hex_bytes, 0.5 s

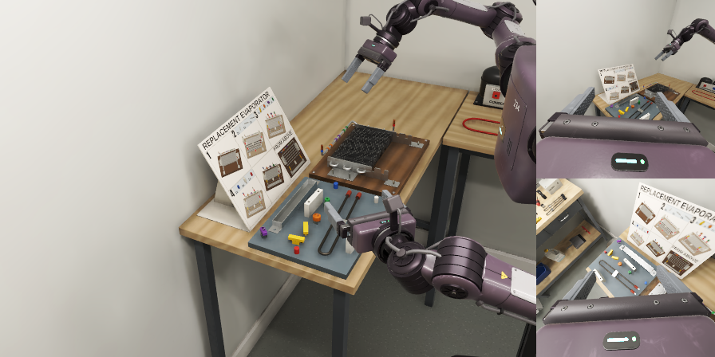R 215 653 1429, -61 73 -33, -34 14 93, 110. L 143 642 856, -29 7 95, 96 2 29, 110. Base. Camera 1045, -3 56 83, 100 5 0

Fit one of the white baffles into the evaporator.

78989DEBBA0E66D5000007FF7FD805800800800000800800800
